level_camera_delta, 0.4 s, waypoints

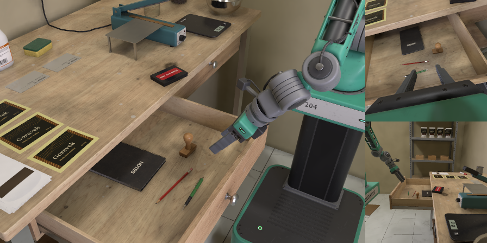R 111 666 801, -50 81 30, 51 0 86, 60. Camera 829, 1 60 80, 100 -1 0

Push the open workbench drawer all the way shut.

R549508406504500507500
